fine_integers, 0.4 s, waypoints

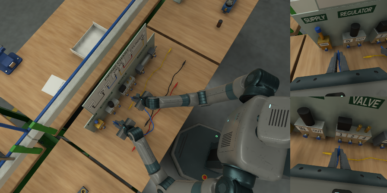R 682 -101 73, 62 -13 -77, -20 -98 0, 11. L 722 109 105, 69 -14 -71, -20 -98 0, 11. Base. Camera 397 246 1467, 15 -27 -95, -93 -37 -4
68155,-10103,7289,28799,-2931,10271,1068,72166,10920,10505,28268,-2885,11539,1066,0,0,0

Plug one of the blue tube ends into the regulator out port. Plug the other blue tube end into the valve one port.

69226,-10244,7248,28796,-2952,10254,592,72176,10966,10521,28283,-2865,11528,541,1,3,1
